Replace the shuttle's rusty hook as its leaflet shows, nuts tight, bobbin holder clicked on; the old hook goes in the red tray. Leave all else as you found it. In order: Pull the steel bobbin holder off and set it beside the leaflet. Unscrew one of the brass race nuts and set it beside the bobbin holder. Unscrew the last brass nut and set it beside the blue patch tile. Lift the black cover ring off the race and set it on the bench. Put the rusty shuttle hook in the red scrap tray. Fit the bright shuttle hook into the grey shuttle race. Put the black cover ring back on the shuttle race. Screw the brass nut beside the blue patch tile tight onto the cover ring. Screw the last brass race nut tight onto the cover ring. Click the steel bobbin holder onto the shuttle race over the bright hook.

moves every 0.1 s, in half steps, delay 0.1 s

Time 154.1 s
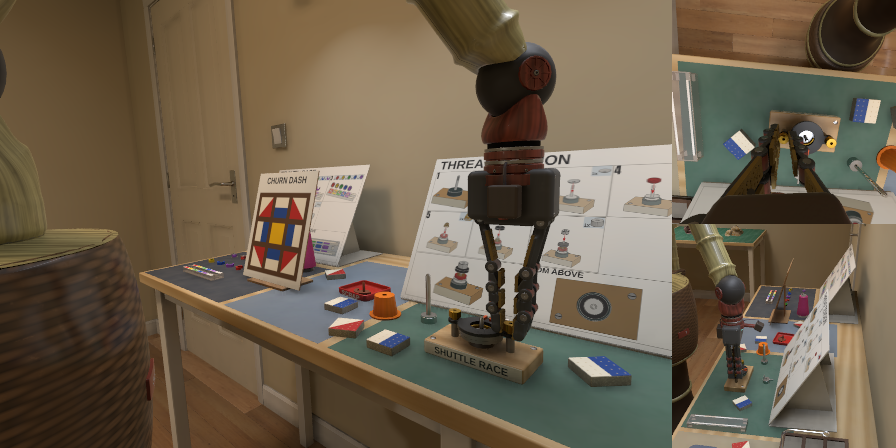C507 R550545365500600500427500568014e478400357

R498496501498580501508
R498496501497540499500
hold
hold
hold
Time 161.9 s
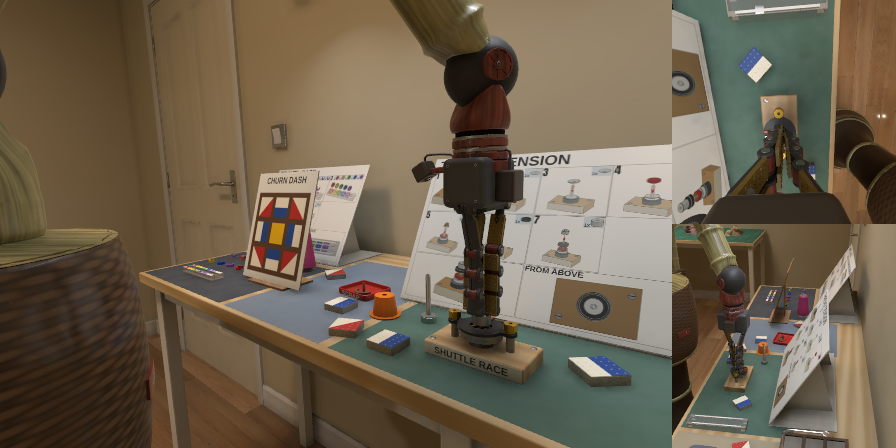C507 R543542370500600500429500429002e472395360

R498514501
R498514501
R497514499
R497520499
R497524499
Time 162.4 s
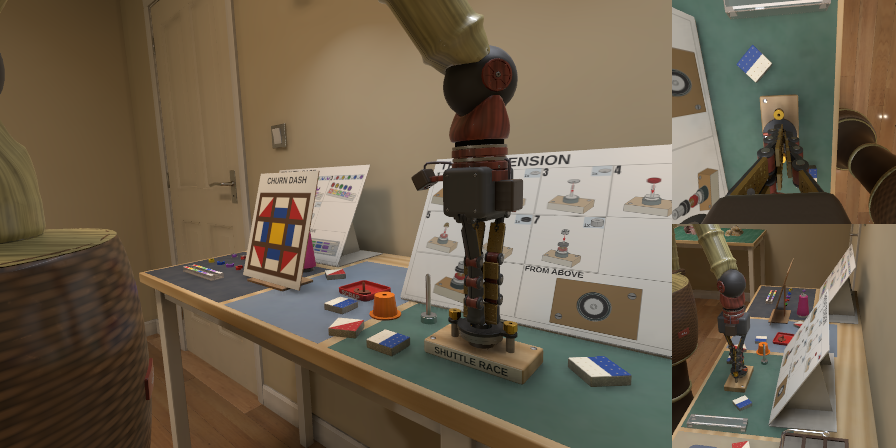C507 R543544370500600500429500429002e474397360

R497526499
R498526501
hold
hold
R497516499
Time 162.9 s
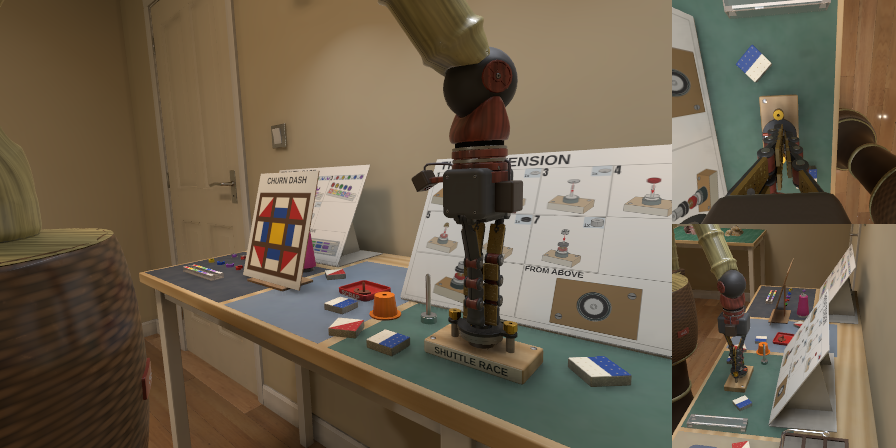C507 R543544370500600500429500429002e474398360

R497508499
R497500499
R497496499
R498492501
hold
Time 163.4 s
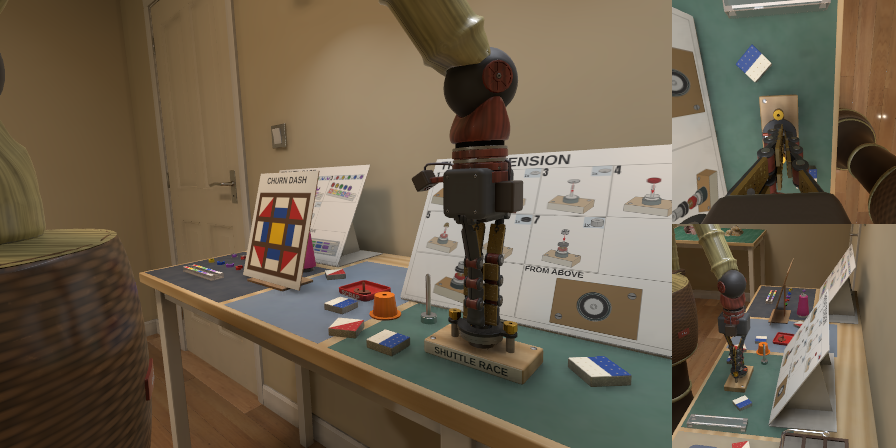C507 R543544370500600500429500429002e474397360

R498490501
hold
hold
R498492501
R498494501500500500512
